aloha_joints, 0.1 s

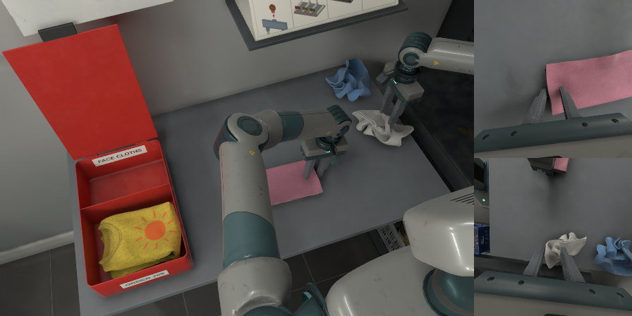R joints 87 52 -98 95 -93 79 -47, 625 -359 152, 0 0 -100, 100 1 0, 39. L joints 82 -8 -117 70 -90 70 -103, 578 -103 16, 0 13 -99, 5 99 13, 35. Torso joints 744. Base. Camera 2 270 1126, 54 -12 -83, -30 -95 -6
[1.438, -0.135, -2.051, 1.222, -1.572, 1.219, -1.798, 0.27, 1.510, 0.913, -1.712, 1.655, -1.626, 1.382, -0.829, 0.30, 0.744, 0.000, 0.000, 0.000]

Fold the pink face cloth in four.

[1.437, -0.124, -2.053, 1.234, -1.575, 1.214, -1.797, 0.20, 1.511, 0.913, -1.712, 1.654, -1.625, 1.382, -0.829, 0.30, 0.743, 0.000, 0.000, 0.000]
